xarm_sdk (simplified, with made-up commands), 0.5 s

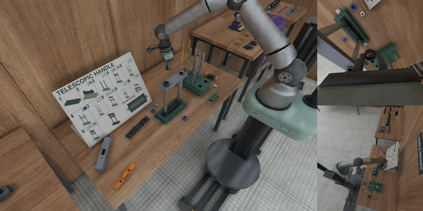R 189 -548 963, -18 10 -98, -50 -86 0, 33. Base. Camera 897 41 1633, -49 -46 -74, -69 72 0
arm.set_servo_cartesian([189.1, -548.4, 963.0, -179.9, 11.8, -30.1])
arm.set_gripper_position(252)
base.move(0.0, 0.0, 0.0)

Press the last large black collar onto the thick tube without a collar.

arm.set_servo_cartesian([203.3, -475.2, 1000.3, -179.8, 12.0, -30.1])
arm.set_gripper_position(176)
